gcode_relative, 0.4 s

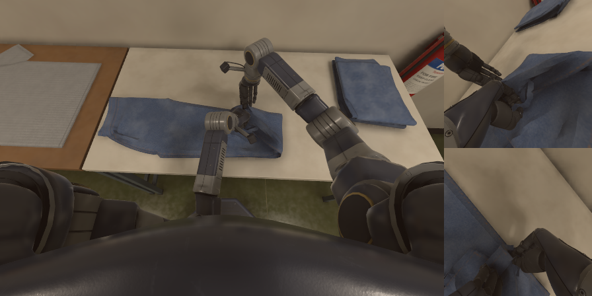R 552 -96 876, -50 -4 -87, 86 7 -50, 0, tips 13 42 125, 22 52 126, 1 51 125, -13 47 122, -28 49 109. L 454 -79 843, 6 -4 -100, -81 58 -8, 0, tips 16 -45 120, 20 -59 124, 5 -59 123, -12 -59 121, -28 -61 109. Base. Head 0 66. Camera 93 -1 1459, 40 0 -91, 0 -100 0

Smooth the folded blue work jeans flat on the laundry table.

T1 G91 G1 X0.0 Y0.0 Z0.0 A0.0 B0.0 C0.0 S0.5
T2 G91 G1 X-1.9 Y1.0 Z-2.4
T2 M100 (thumb) 0.2 -3.6 -1.0
T2 M100 (index) 0.1 2.7 -0.7
T2 M100 (middle) -0.3 3.4 0.0
T2 M100 (ring) -0.4 3.3 0.2
T2 M100 (little) 0.9 2.7 0.0
